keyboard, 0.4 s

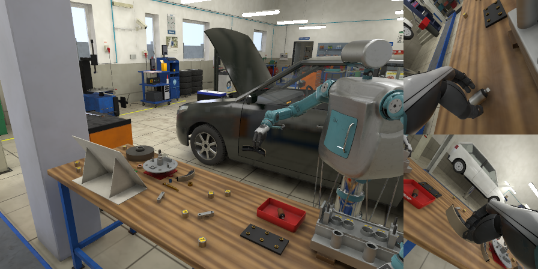R 314 507 1330, -25 93 -26, -65 -36 -67, 1, tips 15 39 125, 24 55 125, 7 56 125. L 502 676 538, 20 98 -1, 98 -20 -6, 44, tips 15 -17 124, 24 -76 125, 6 -76 125. Base. Camera 715, 0 31 95, 100 -1 0

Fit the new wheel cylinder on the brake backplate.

R> x1 L> f13 x14 thumb 0 -6 0 index 0 6 0 middle 0 7 0
